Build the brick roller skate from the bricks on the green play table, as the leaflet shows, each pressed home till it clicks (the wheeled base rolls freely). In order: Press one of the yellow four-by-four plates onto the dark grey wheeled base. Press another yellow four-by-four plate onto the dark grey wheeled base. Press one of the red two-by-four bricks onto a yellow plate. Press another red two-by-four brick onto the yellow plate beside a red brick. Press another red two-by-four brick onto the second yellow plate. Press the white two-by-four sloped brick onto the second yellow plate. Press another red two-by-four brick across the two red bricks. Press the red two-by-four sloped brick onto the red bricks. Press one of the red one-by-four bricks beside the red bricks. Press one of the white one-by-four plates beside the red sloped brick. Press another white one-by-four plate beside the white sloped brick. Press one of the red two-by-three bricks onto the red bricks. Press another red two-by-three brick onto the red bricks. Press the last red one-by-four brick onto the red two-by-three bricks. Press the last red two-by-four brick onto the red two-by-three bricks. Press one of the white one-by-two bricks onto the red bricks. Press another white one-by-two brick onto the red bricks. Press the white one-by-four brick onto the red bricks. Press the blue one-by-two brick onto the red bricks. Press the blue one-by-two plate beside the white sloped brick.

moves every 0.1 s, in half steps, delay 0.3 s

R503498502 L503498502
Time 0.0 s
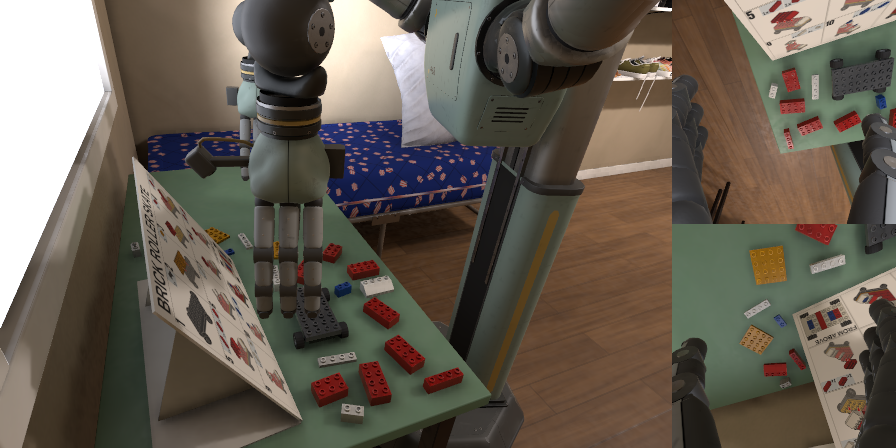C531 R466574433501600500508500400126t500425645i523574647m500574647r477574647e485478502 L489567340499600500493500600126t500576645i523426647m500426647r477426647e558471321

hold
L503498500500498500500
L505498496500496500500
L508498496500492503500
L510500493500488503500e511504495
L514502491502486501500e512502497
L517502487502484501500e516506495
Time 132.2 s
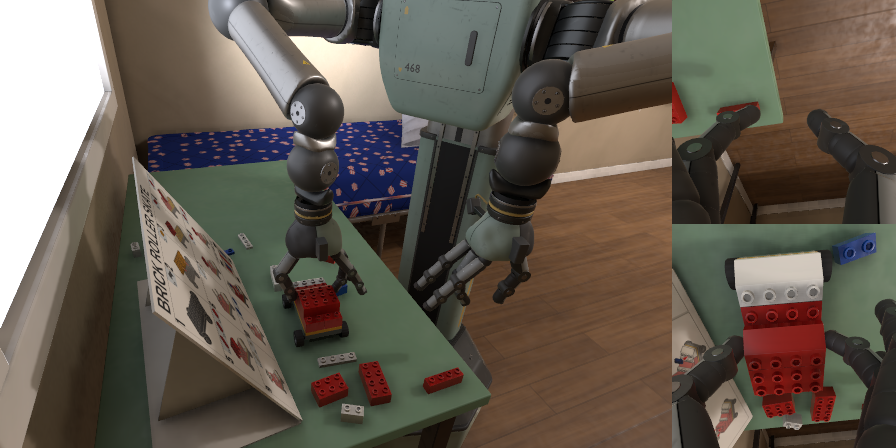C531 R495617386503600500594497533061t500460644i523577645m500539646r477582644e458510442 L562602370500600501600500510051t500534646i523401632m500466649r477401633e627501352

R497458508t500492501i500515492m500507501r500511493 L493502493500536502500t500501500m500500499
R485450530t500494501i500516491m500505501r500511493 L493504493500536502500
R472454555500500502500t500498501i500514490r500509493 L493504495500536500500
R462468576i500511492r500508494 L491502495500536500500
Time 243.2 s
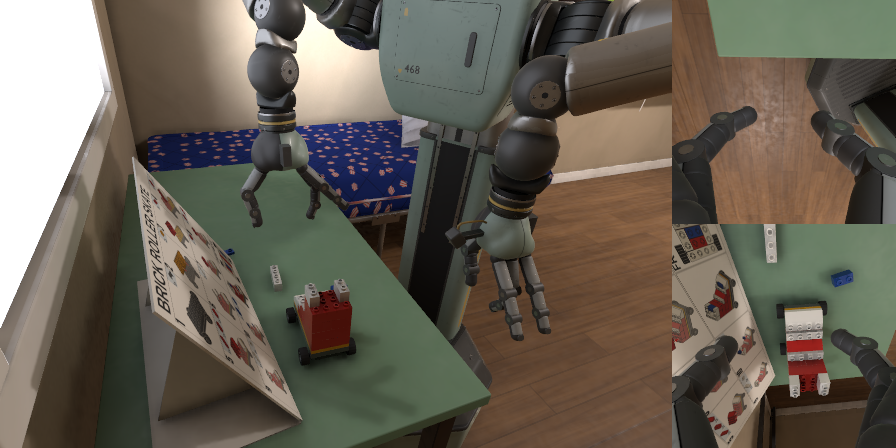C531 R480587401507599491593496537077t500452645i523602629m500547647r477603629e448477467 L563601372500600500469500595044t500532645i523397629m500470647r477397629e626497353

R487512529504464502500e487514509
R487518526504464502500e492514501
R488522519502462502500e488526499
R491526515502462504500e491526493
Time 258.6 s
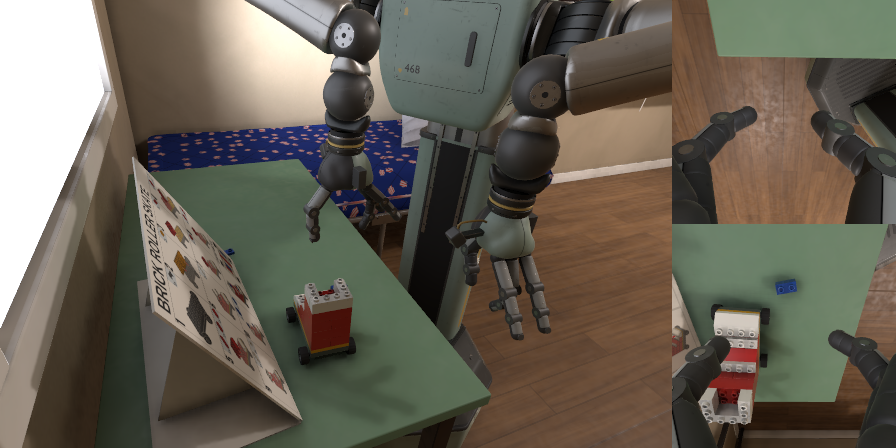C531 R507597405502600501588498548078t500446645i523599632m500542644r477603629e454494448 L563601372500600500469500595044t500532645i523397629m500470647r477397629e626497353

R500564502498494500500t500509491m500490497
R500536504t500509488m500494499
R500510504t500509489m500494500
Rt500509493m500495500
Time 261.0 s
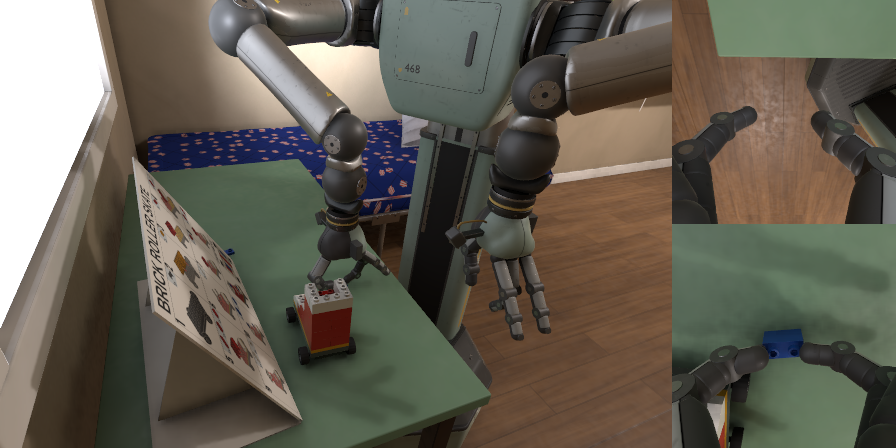C531 R507631406502600502583497556022t500479627i523602629m500519629r477603629e457517442 L563601372500600500469500595044t500532645i523397629m500470647r477397629e625497353

Ri500496504r500494505
Ri500496503r500494505
Ri500496503
hold
Ri500498502r500498501
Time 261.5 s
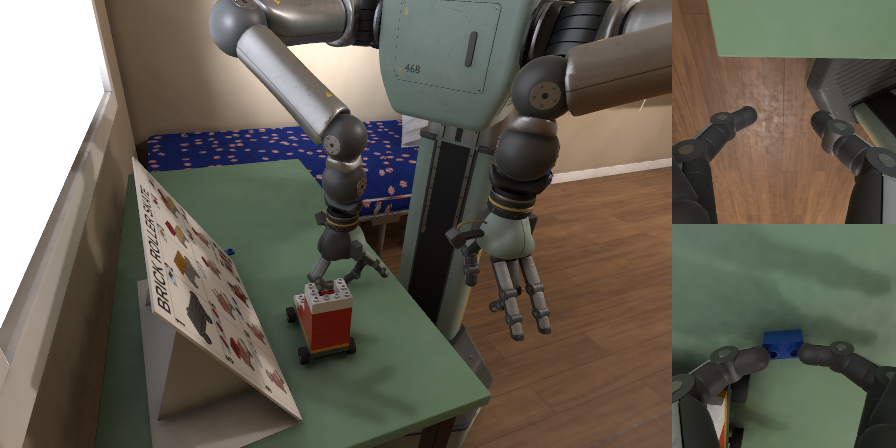C531 R507631406502600502583497556021t500480627i523599632m500518629r477598633e457517442 L563601372500600500469500595044t500532645i523397629m500470647r477397629e625497353

hold
R500504504
R500502504i500501499
R500500504
R500498504
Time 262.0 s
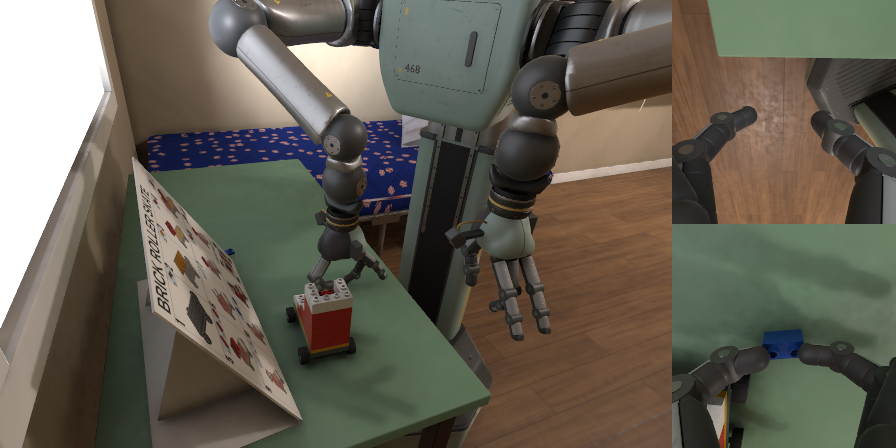C531 R507631406502600502583497556021t500480627i523596635m500518628r477594636e457517442 L563601372500600500469500595044t500532645i523397629m500470647r477397629e625497353

Ri500499500
R500494504
R500478502t500502500i500498501m500497499
R500458502500502500500t500503500m500497500
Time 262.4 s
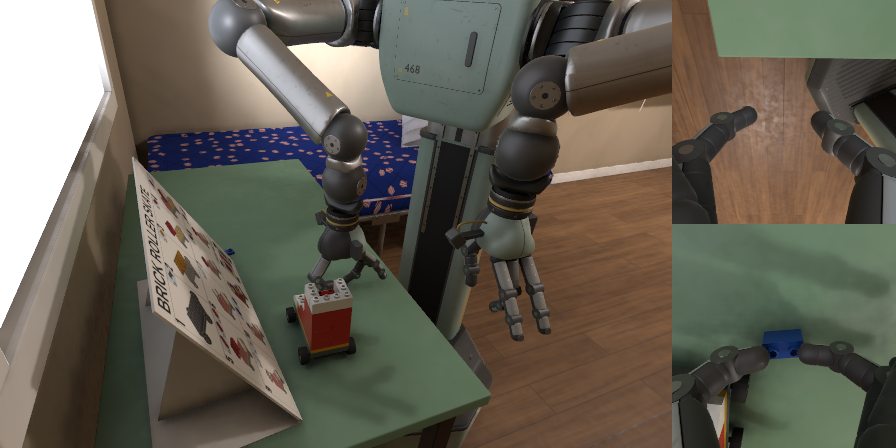C531 R507631406502600502583497556020t500480627i523597634m500518629r477594635e457517442 L563601372500600500469500595044t500532645i523397629m500470647r477397629e625497353

R500434502500506500500i500499501m500496499r500500501
R500414502500508500500t500504499i500498502m500494499r500499501e493442511
R500404502500510500500t500505498i500497502m500493497r500497502e495434513
R500398502500510500500t500506498i500497502m500492497r500498501
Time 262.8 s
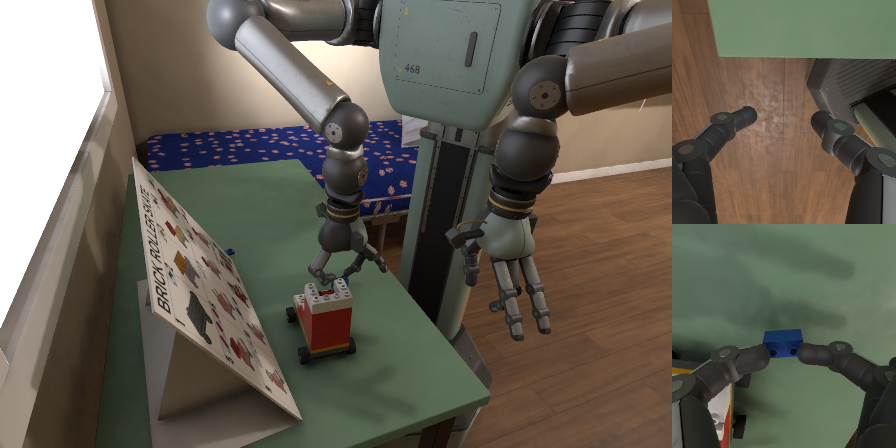C531 R507624407502600502583497555019t500480628i523594635m500517630r477594635e456514443 L563601372500600500469500595044t500532645i523397629m500470647r477397629e625497353

R500396498500510500500t500506497i500497502m500491496r500497502
R497400490500510500500t500507497i500497502m500490495r500497502
R492422463500512500500i500497502m500489494r500496503
R487450431502512500500t500508496i500497502m500488494r500496502e536462480
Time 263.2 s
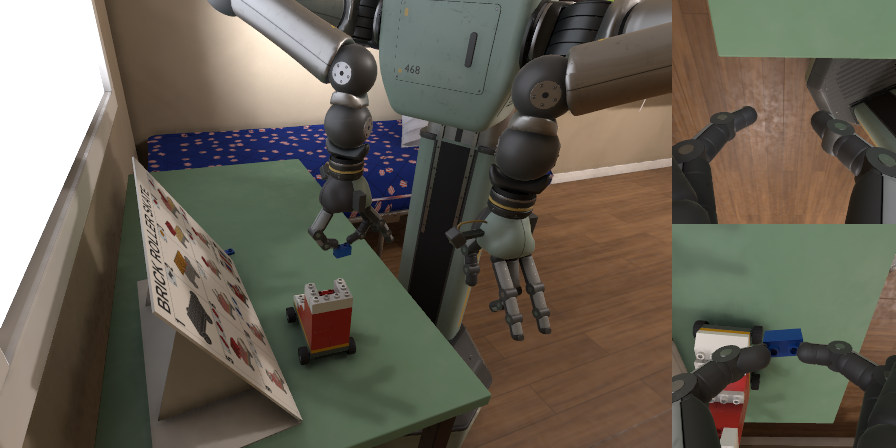C531 R508603406502600501587497549019t500481629i523591638m500517630r477592637e454501447 L563601372500600500469500595044t500532645i523397629m500470647r477397629e626497353

R485476411502510500500i500497502m500487494r500496502e553466466
R484490401500510500500t500509495i500496502m500486493e554486460
R482502405500510500500t500510495m500485493r500497502e554506456
R483508411498510500500i500497502m500485492r500497502e554520454
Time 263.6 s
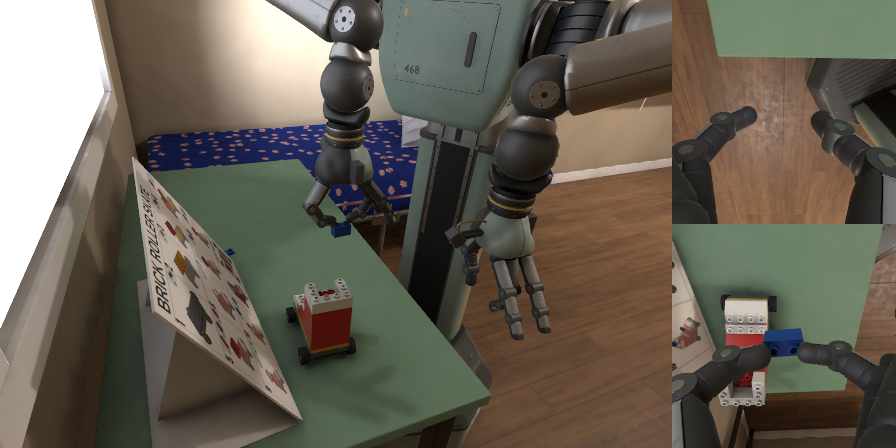C531 R505589395502600502591497541019t500481629i523588640m500517630r477588640e457490447 L563601372500600500469500595044t500532645i523397629m500470647r477397629e625497353

R487520435498510500500t500511494i500497502m500484491r500497502
R492530465i500497502m500483491r500497502
R495526486
R498510498498502500500t500512493i500497501m500482489r500497501
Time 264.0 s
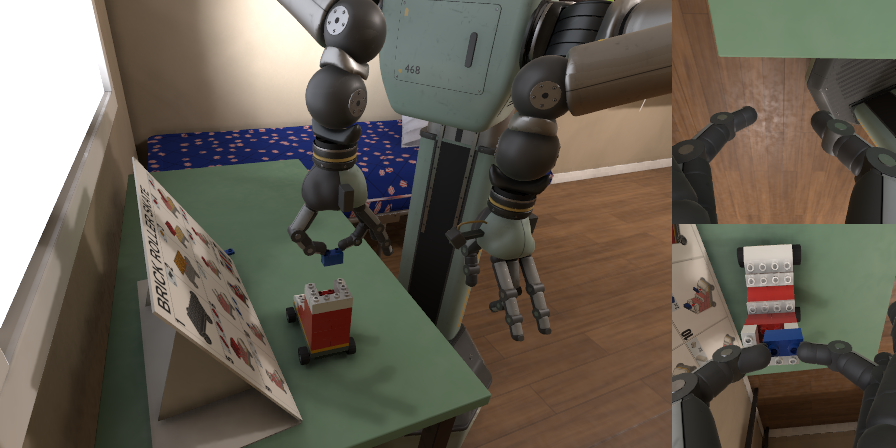C531 R502589374503600502594497534019t500481629i523585642m500517631r477584642e469490438 L563601372500600500469500595044t500532645i523397629m500470647r477397629e625497353

hold
R500498504i500497501r500498501
Ri500498501r500498501
R496500502500500502500
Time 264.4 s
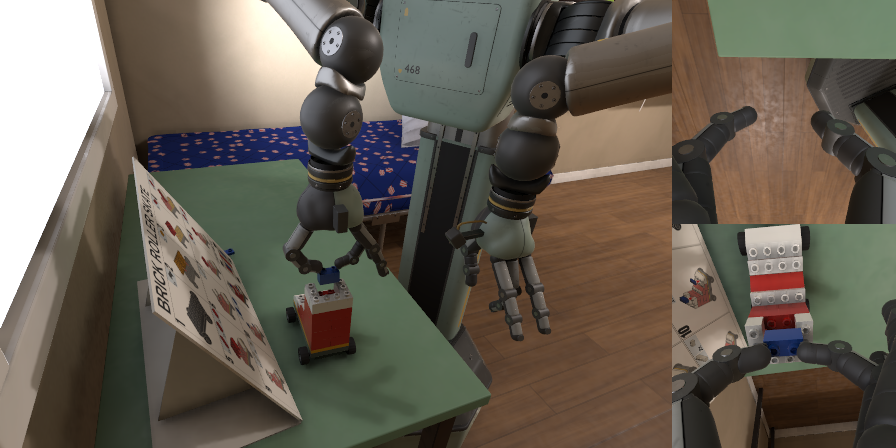C531 R501594371503600502595497532019t500481629i523581644m500517631r477581644e472494435 L563601372500600500469500595044t500532645i523397629m500470647r477397629e625497353

R492502503500498504500
R494504505500498504500
R498506504
hold
hold
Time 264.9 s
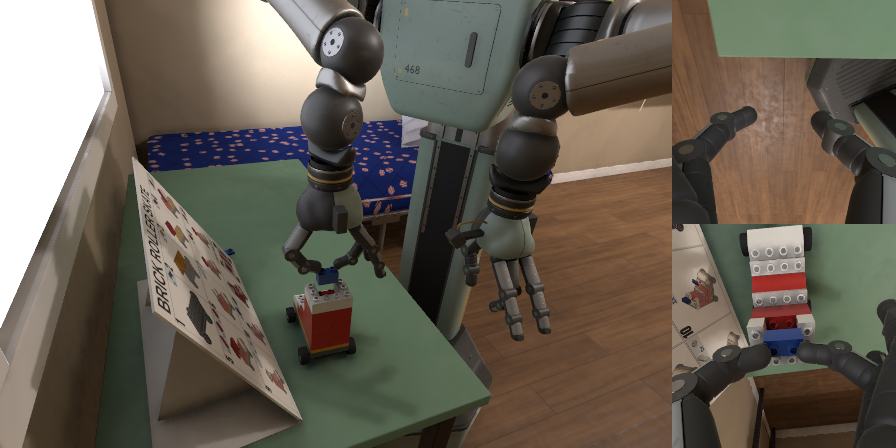C531 R500594371501600502595498533019t500481629i523578645m500517631r477579645e473494434 L563601372500600500469500595044t500532645i523397629m500470647r477397629e625497353

hold
R500500502
R500502502502502500500
R500504502
R500504502
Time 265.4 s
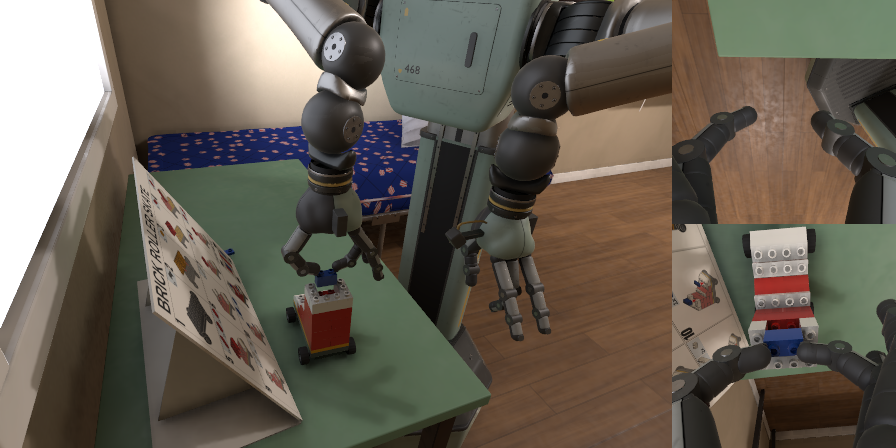C531 R500595371500600502594499533019t500481629i523578645m500517631r477578645e473495434 L563601372500600500469500595044t500532645i523397629m500470647r477397629e625497353

R498502504
R498500504
hold
hold
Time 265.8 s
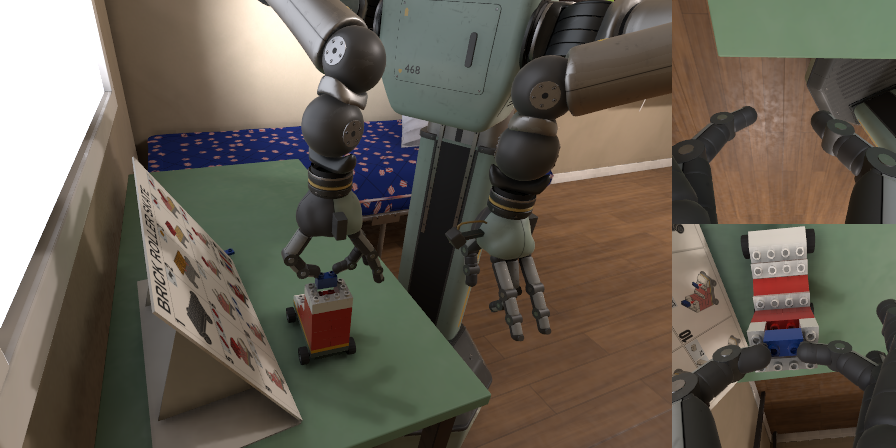C531 R500596371500600503595499532019t500481629i523578645m500517631r477578645e474496433 L563601372500600500469500595044t500532645i523397629m500470647r477397629e625497353

R500502504498500500500
R500508504
R500512504
R500510502
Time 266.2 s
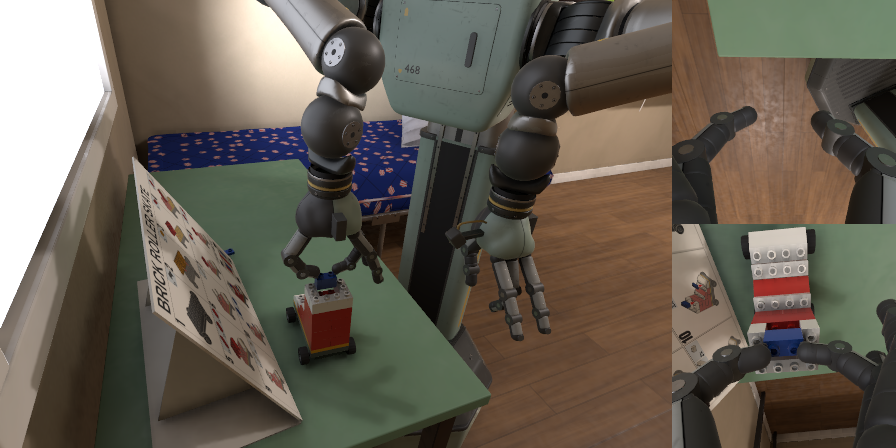C531 R500597371500600503595499532019t500481629i523578645m500517631r477578645e474496433 L563601372500600500469500595044t500532645i523397629m500470647r477397629e625497353

R500506502
hold
hold
hold
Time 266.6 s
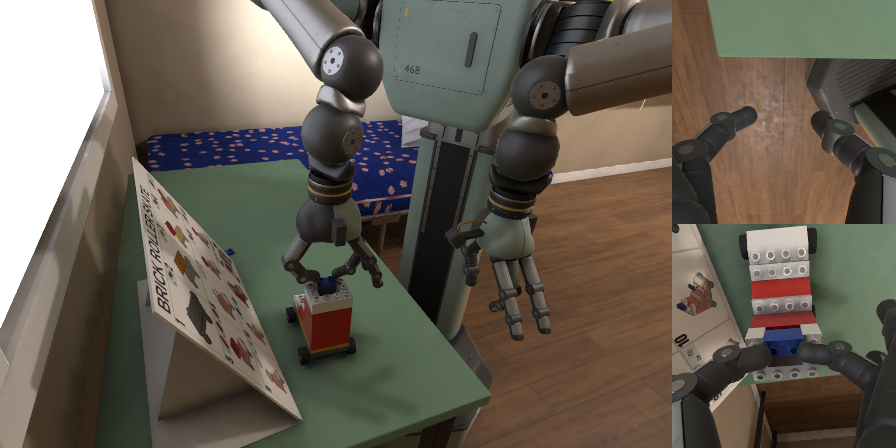C531 R500599371500600502595499532019t500481629i523578645m500517631r477578645e473497433 L563601372500600500469500595044t500532645i523397629m500470647r477397629e625497353

R500498502500498500500
hold
R498502502
R498504504
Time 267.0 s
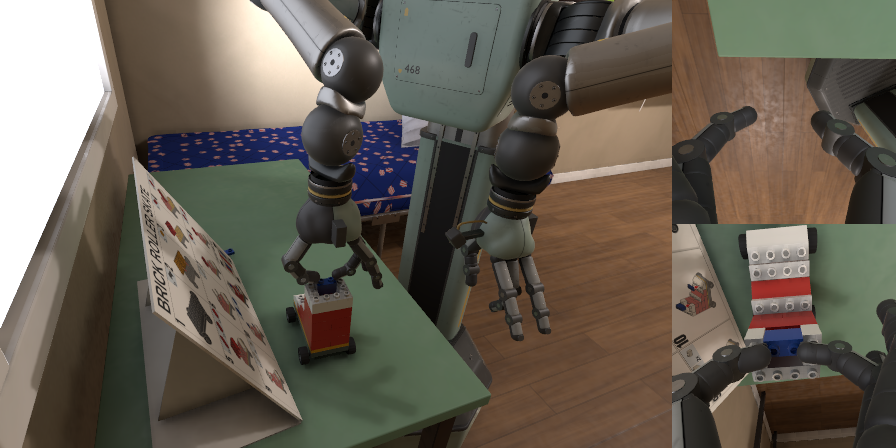C531 R500599371500600502595499532019t500481629i523578645m500517631r477578645e473497433 L563601372500600500469500595044t500532645i523397629m500470647r477397629e625497353

R500504504
hold
hold
Rt500510494m500485492
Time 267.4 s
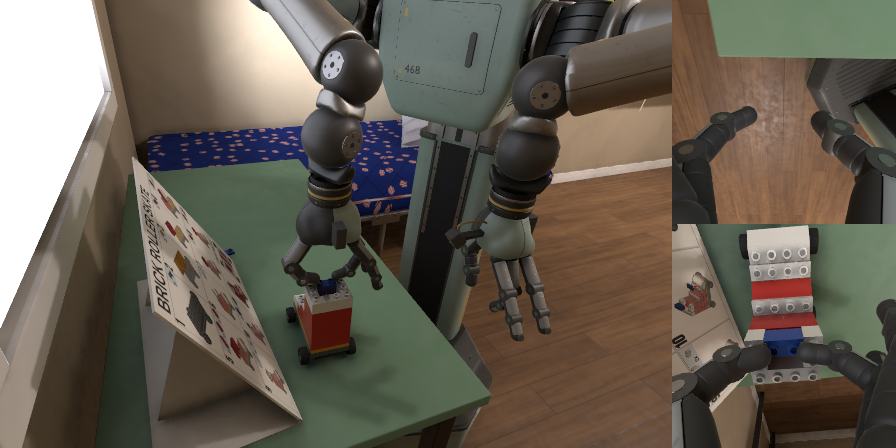C531 R500600371500600502594499533019t500481629i523578645m500517631r477578645e474498433 L563601372500600500469500595044t500532645i523397629m500470647r477397629e625497353

R500498504t500504498m500494498
Rt500499500m500500501
Rm500501500
Rt500499500
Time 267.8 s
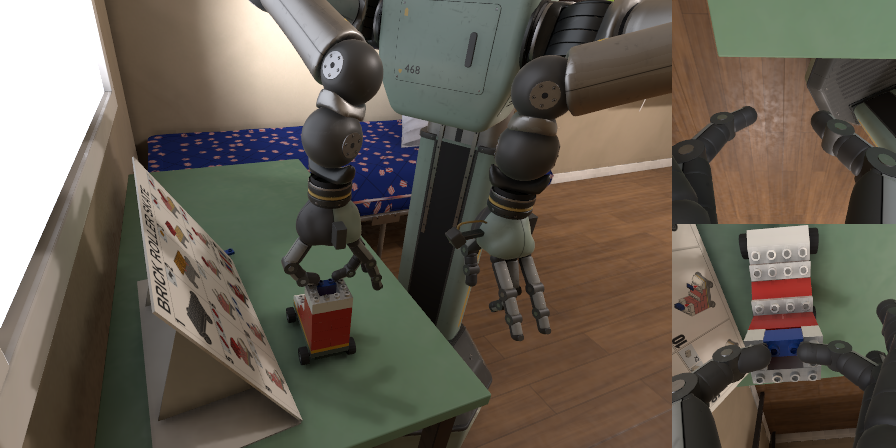C531 R500600371500600502594499533019t500481629i523578645m500517631r477578645e474498433 L563601372500600500469500595044t500532645i523397629m500470647r477397629e625497353

R500496502t500498500m500502500
Rt500496500i500503499m500503500r500503499
R498494504t500493500i500513493m500506500r500513493
R498490504i500516491m500506500r500514492
R500484502i500516489r500513491
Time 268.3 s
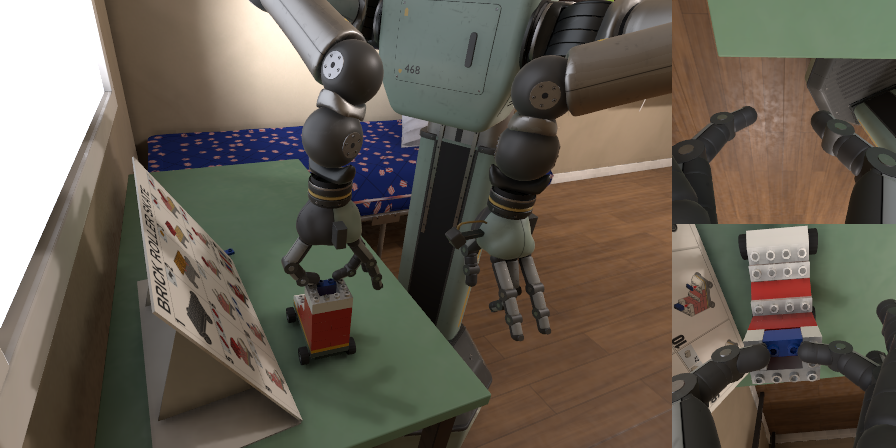C531 R500600371500600502594499533021t500480629i523578645m500518631r477578645e474498433 L563601372500600500469500595044t500532645i523397629m500470647r477397629e625497353

Ri500511492r500512491
R500496504i500508493r500510492
hold
Ri500503497r500504497
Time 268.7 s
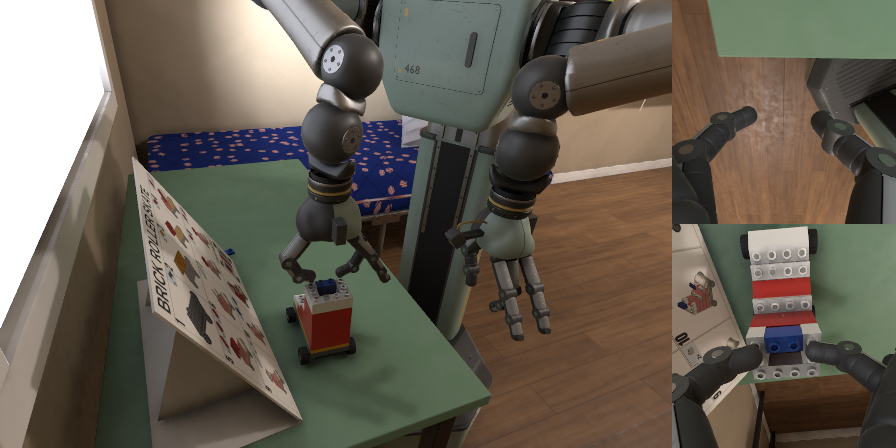C531 R500598371500600502594499533032t500474629i523594637m500524631r477592638e473497433 L563601372500600500469500595044t500532645i523397629m500470647r477397629e625497353

Rt500503500m500498499
Rt500506500m500494499
Rt500505500m500495500
Rt500504500m500495500
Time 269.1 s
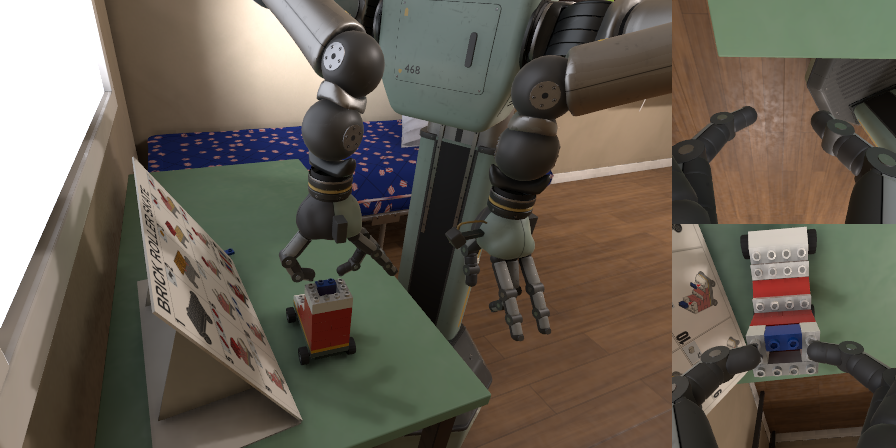C531 R500598371500600502594499533034t500473629i523601630m500525631r477602630e473496434 L563601372500600500469500595044t500532645i523397629m500470647r477397629e625497353

Rm500495500
Rt500502500m500495500
Rt500503500m500495500
Rt500504500m500495500
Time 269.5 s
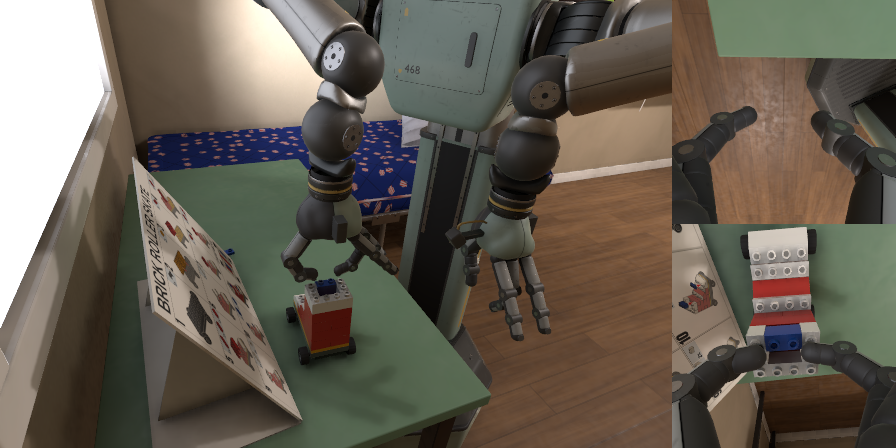C531 R500598371500600502594499533024t500478629i523602629m500520631r477603629e473496433 L563601372500600500469500595044t500532645i523397629m500470647r477397629e625497353

Rt500504500m500495500
Rt500504500m500495500
Rt500504500m500495500
Rt500504499m500495500
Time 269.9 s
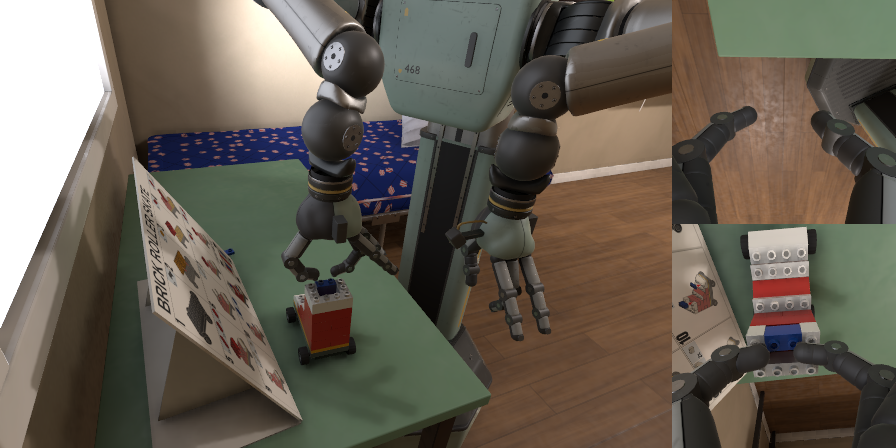C531 R500598371500600502594499533016t500480629i523602629m500514631r477603629e473496433 L563601372500600500469500595044t500532645i523397629m500470647r477397629e625497353

Rt500505499m500495500
Rt500505500m500496500
Rt500504500m500497500
Rt500505500
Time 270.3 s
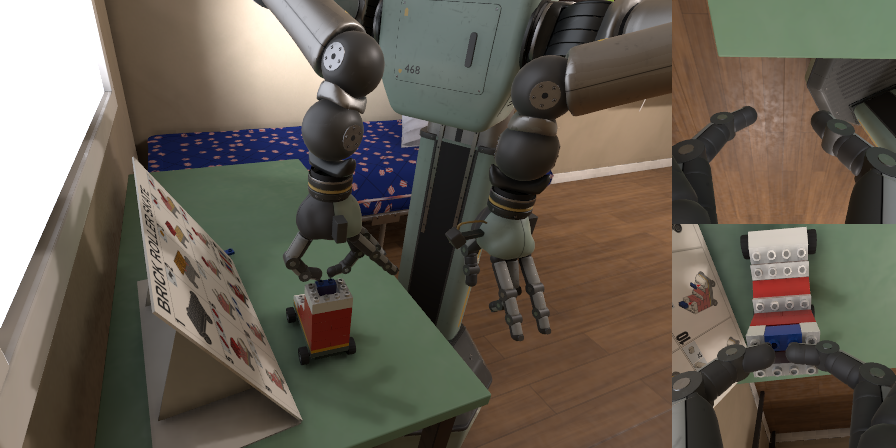C531 R500598371500600502594499533006t500485629i523602629m500508631r477603629e473496433 L563601372500600500469500595044t500532645i523397629m500470647r477397629e625497353

R500498502498500502500t500505500
R502500502496500504500t500505500
R502502504495502507500t500502498i500499501m500496497r500499501
R502506504494502505500i500497503m500495497r500497503
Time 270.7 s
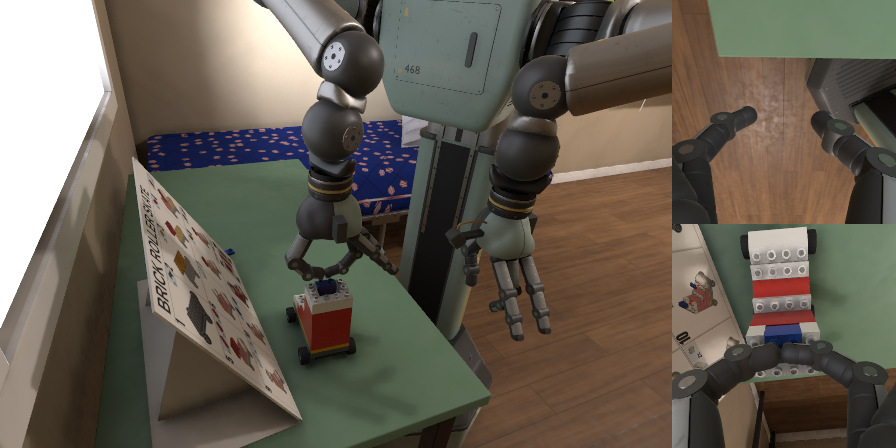C531 R500598371500600502594499533000t500489629i523602629m500505631r477603629e473496433 L563601372500600500469500595044t500532645i523397629m500470647r477397629e625497353

R500508504t500501498i500496504r500495504
R498510502i500494505
R500512502i500494505m500496498r500497503
R500514502t500504498i500497502m500494497r500496503
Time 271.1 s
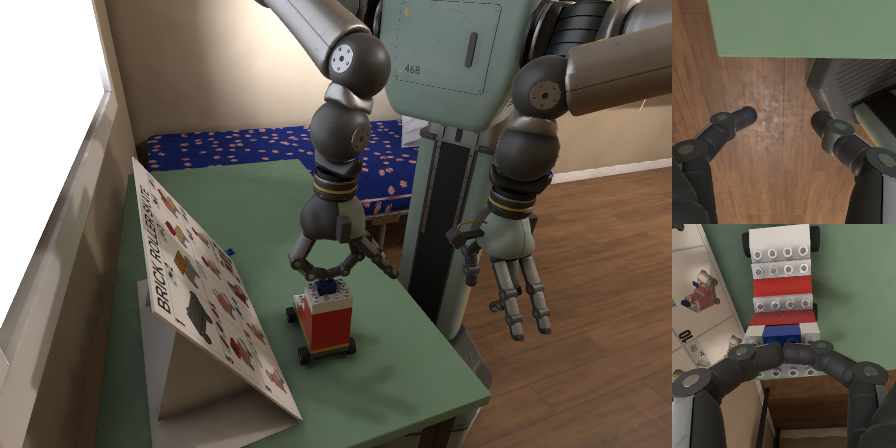C531 R501599371497600499595503532000t500491629i523601630m500505631r477602630e473496434 L563601372500600500469500595044t500532645i523397629m500470647r477397629e625497353

R500514504t500508496i500497502m500488493r500495504
R498512504t500511493i500495503m500483489r500494504
Ri500493504r500493504
Ri500493504r500493504
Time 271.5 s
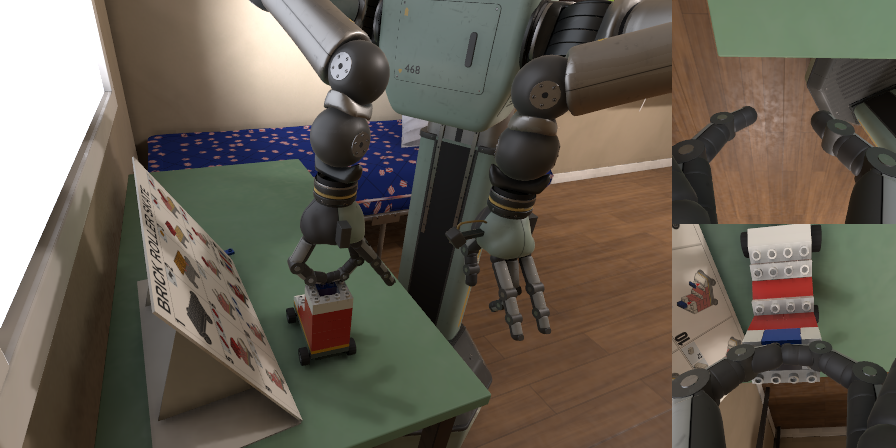C531 R501600371497600499595503532000t500491628i523595635m500504629r477597634e473498433 L563601372500600500469500595044t500532645i523397629m500470647r477397629e625497353

Rt500510495i500493504r500493504
Ri500493504r500493504
Ri500494503r500493504
R498506504i500494503r500494503
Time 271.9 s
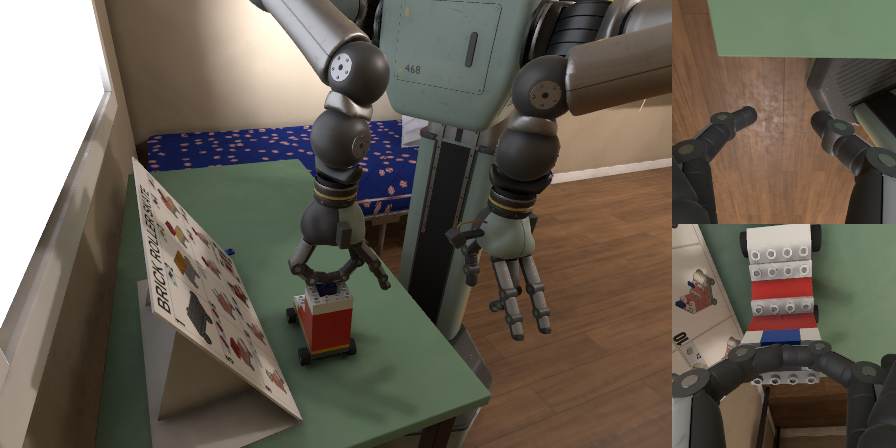C531 R501601371497600499595503532000t500492627i523588639m500503628r477588640e473498433 L563601372500600500469500595044t500532645i523397629m500470647r477397629e625497353

R498500504i500495502
R498496504r500497501
R498492504i500498501
R498484504
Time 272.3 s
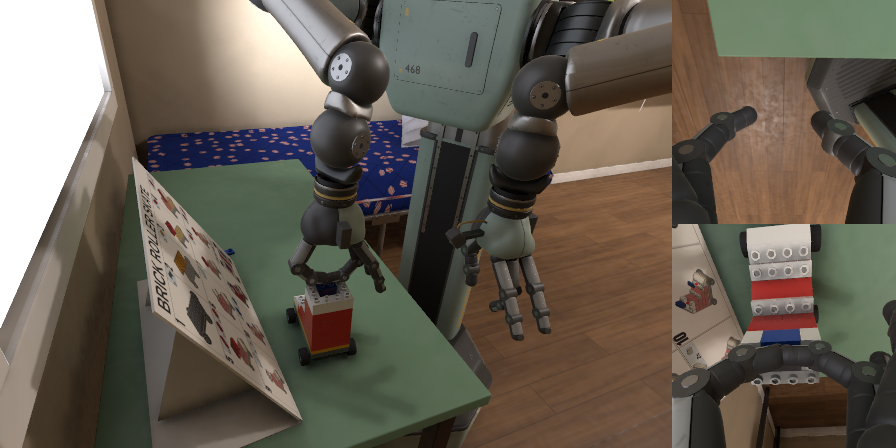C531 R501601371497600499595503532000t500492627i523581643m500503628r477581644e473498433 L563601372500600500469500595044t500532645i523397629m500470647r477397629e625497353

R500480502
R500484502
R500490504
hold
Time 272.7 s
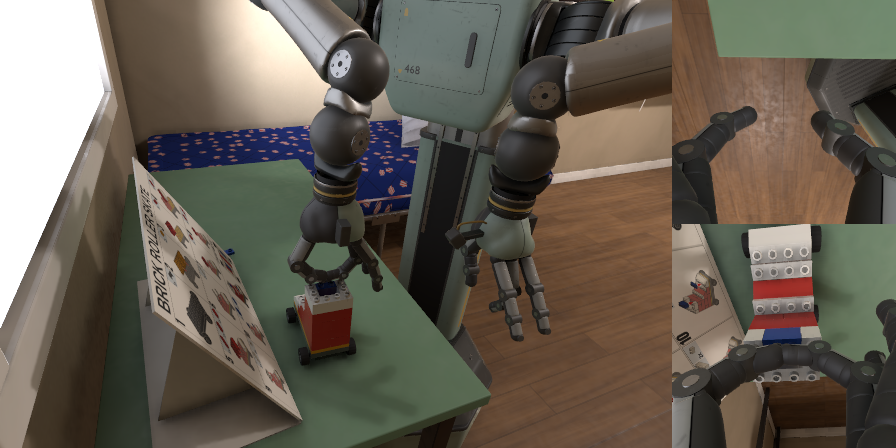C531 R500599371497600499595503532000t500492628i523578645m500503629r477578645e473497434 L563601372500600500469500595044t500532645i523397629m500470647r477397629e625497353

hold
Rt500509494m500484489
Rt500506495i500495502m500489492r500495502
R500496504t500503497i500493503m500493495r500493503
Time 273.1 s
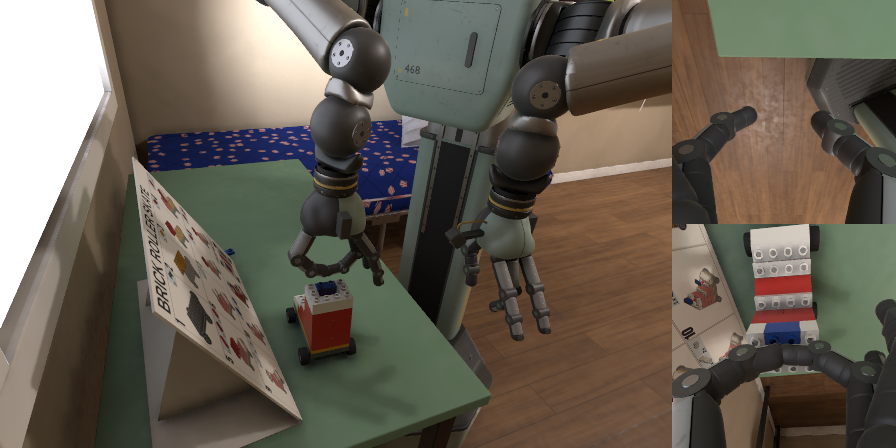C531 R500597371497600499595503532000t500492628i523578645m500503629r477578645e473496434 L563601372500600500469500595044t500532645i523397629m500470647r477397629e625497353

R493482509500498500500t500499498i500500501m500498497r500499500
R484464520t500492500i500514493m500508500r500516492
R464466542500496500500t500486502i500521488m500517501r500522489e461468534
R444480564500494498500t500487502i500517490m500517502r500523486e439472551
R432490577500492498500t500491501i500513491
R426496582500492498500t500496500i500509493m500505501r500508493
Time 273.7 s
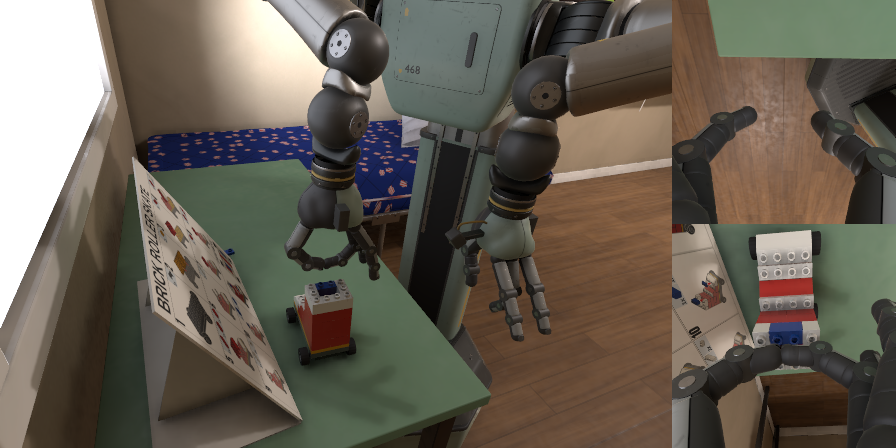C531 R499593373497600499594503533000t500489627i523578645m500505629r477577645e471493436 L563601372500600500469500595044t500532645i523397629m500470647r477397629e625497353

R428500582502492498500t500499500i500508494m500501500r500506494
R430500582502492498500m500499500r500504496
R430498580502492500500t500501500i500503498r500503498e448490576
R428498582502492500500e456486577
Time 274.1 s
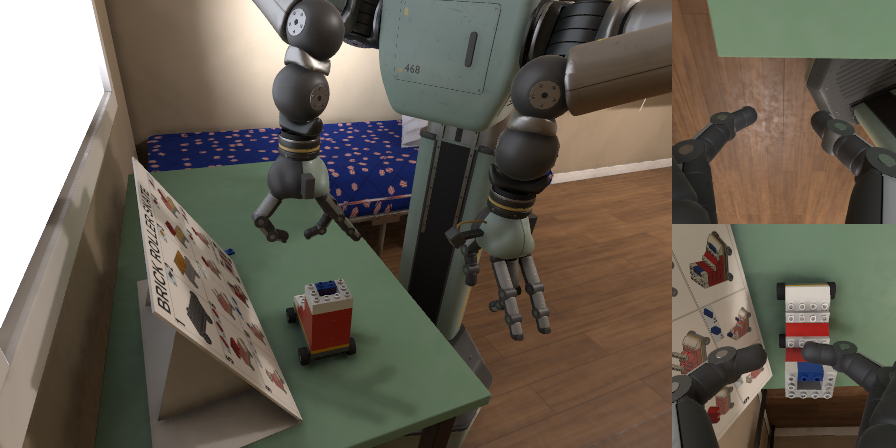C531 R485591388498600499593503538026t500477629i523597633m500521631r477598634e456488450 L563601372500600500469500595044t500532645i523397629m500470647r477397629e625497353

R428498582502492500500r500504496
R428498580502492498500
R428500582502492498500t500501500m500499500
R430500582502494500500
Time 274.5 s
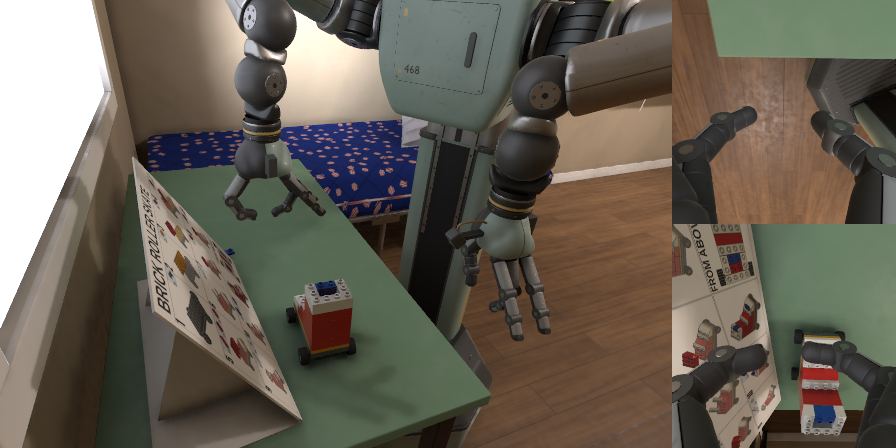C531 R470591405499600500590501543025t500478628i523603629m500520631r477600632e443486467 L563601372500600500469500595044t500532645i523397629m500470647r477397629e626497353

R432506579500494500500e476506583
R434518577500492500500e478520579
R450548557502492500500e477548551
R471582533502492498500e480568516
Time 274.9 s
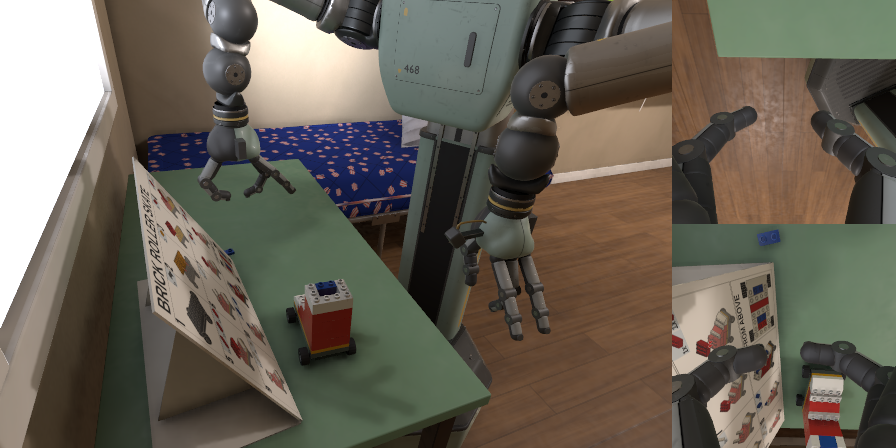C531 R454591423500600500587500548024t500478629i523603629m500520631r477602629e435486487 L563601372500600500469500595044t500532645i523397629m500470647r477397629e626497353

R487598513502492500500e485574490
R498602504502492500500
R502588500500494500500
R502570502500496500500e496552484
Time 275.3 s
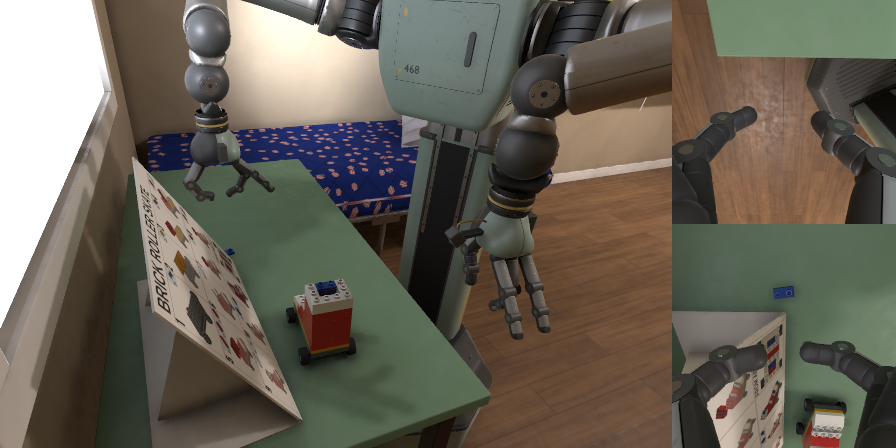C531 R443601435502600500584498554023t500479629i523603629m500519630r477602629e430495499 L563601372500600500469500595044t500532645i523397629m500470647r477397629e626497353

R502540502e497540494
hold
hold
hold
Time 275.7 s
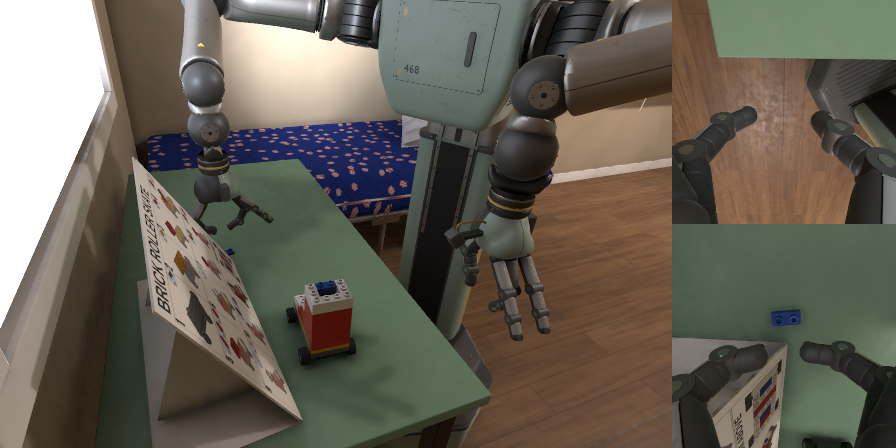C531 R443621435502600502582497558023t500479629i523603629m500519631r477602629e428508495 L563601372500600500469500595044t500532645i523397629m500470647r477397629e625497353

hold
hold
hold
R502500500
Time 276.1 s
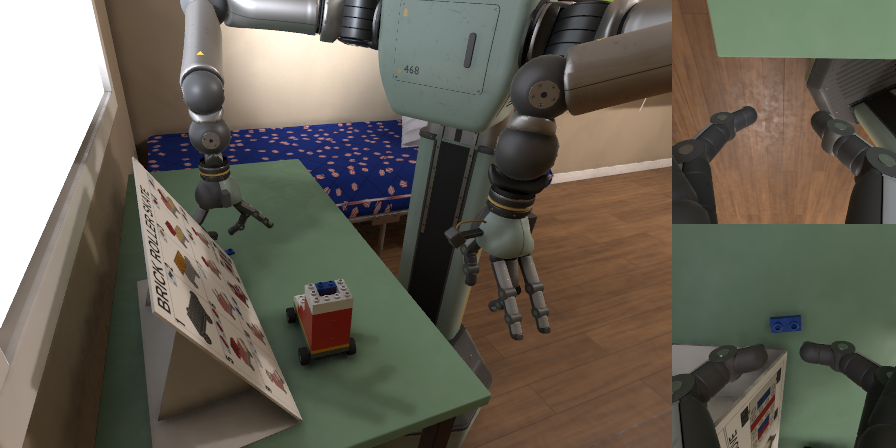C531 R443623435502600502582497558023t500479629i523603629m500519631r477602629e428510495 L563601372500600500469500595044t500532645i523397629m500470647r477397629e626497353

hold
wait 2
R502516502
R502534504
R502542504
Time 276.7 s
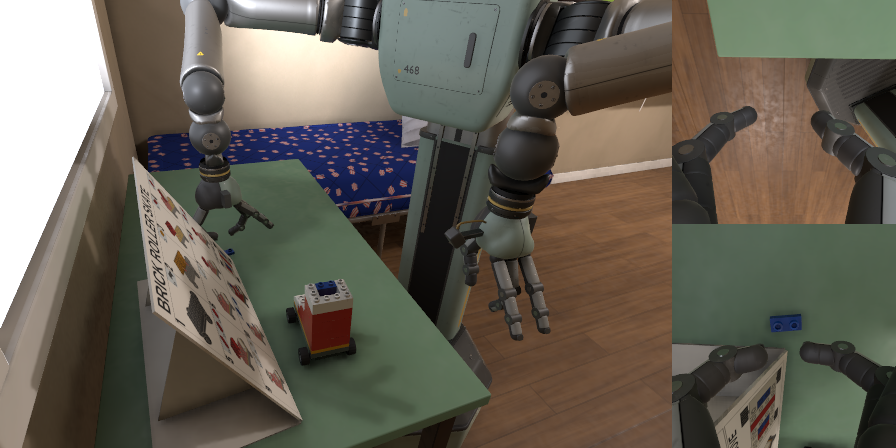C531 R443623435502600502582497558023t500479629i523603629m500519631r477602629e428510495 L563601372500600500469500595044t500532645i523397629m500470647r477397629e626497353

R504540504
R502532504
R502522502
R502512502
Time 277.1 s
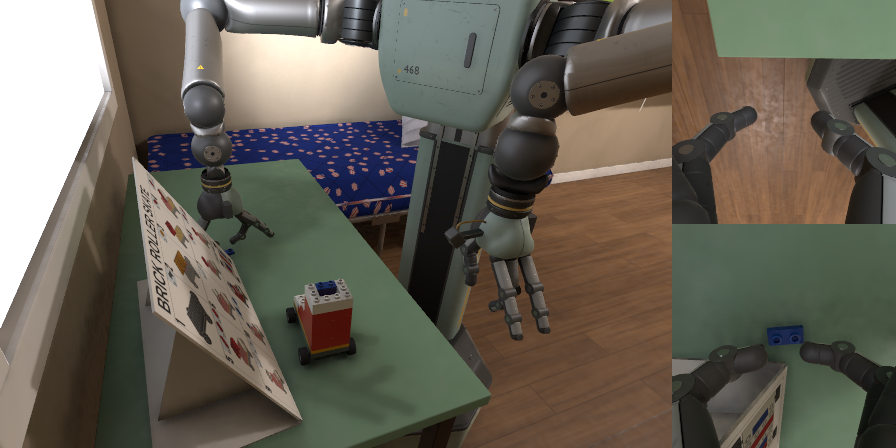C531 R443630435502600502582497558023t500479629i523603629m500519631r477602629e428514493 L563601372500600500469500595044t500532645i523397629m500470647r477397629e626497353

Rt500499501
Rt500502500i500499501m500496499r500498502
Ri500497503r500496503
Ri500496503r500495504
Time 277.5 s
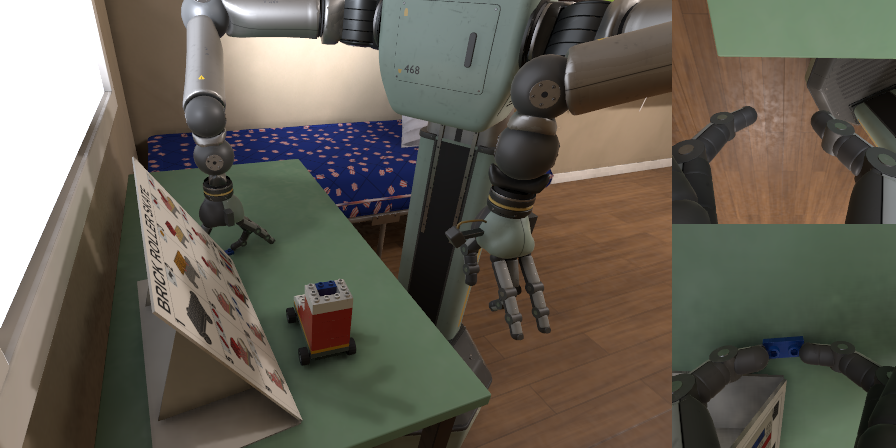C531 R443634436502600501582498558022t500479627i523603629m500519629r477602629e429517492 L563601372500600500469500595044t500532645i523397629m500470647r477397629e626497353

Rt500501501r500495504
Ri500498502
Ri500496503r500497502
Rr500498502
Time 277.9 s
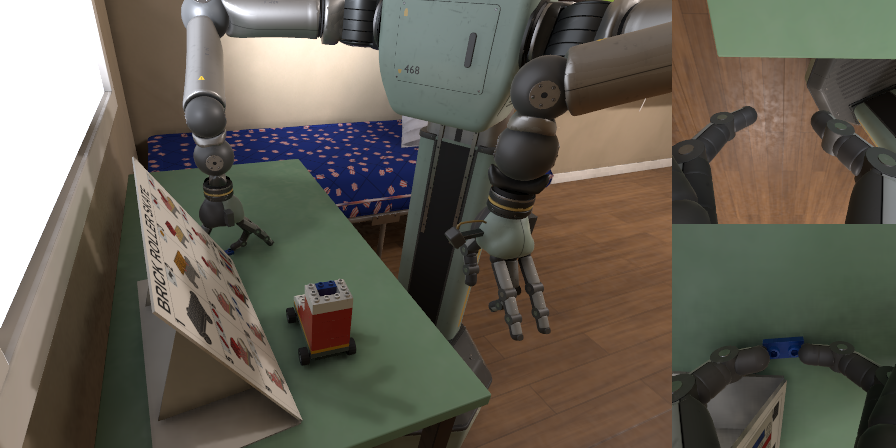C531 R443634435502600501582498558021t500480627i523599632m500518629r477598632e429517492 L563601372500600500469500595044t500532645i523397629m500470647r477397629e625497353

Ri500498501
Ri500499501
R500504502
R500502502e500510502
R500500502e500514502
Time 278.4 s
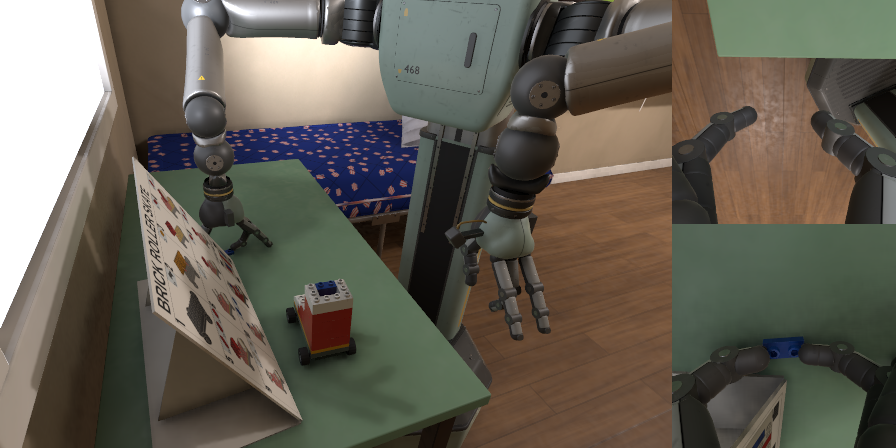C531 R443634435502600501582498558021t500480627i523595635m500518629r477595635e429517492 L563601372500600500469500595044t500532645i523397629m500470647r477397629e626497353

R500498502i500501499e500514502
R500496502
R502492502t500502500i500501499m500495499
R502474502i500499500
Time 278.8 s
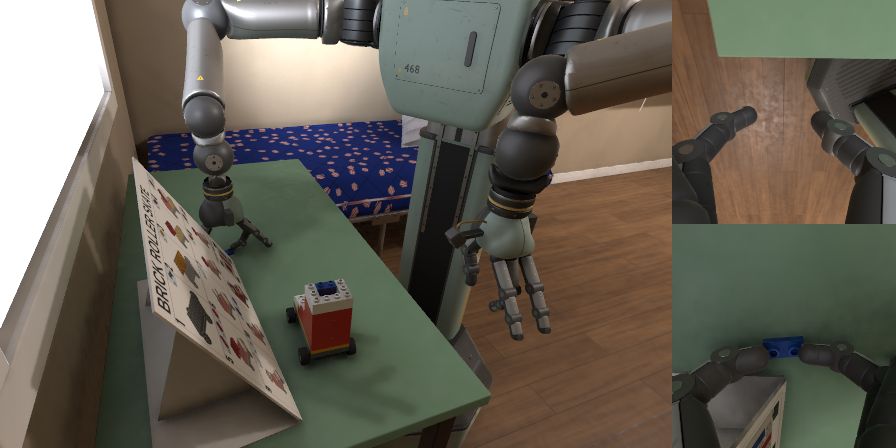C531 R443634435502600502582497558020t500480627i523595636m500518629r477595636e429518493 L563601372500600500469500595044t500532645i523397629m500470647r477397629e625497353

R500452502500502500500t500503499
R500428502500504500500t500504498i500498501m500495498r500499501
R502410500500508500500t500505498i500498501m500494498r500498501
R511404493500508500500i500498502m500493497e502446504
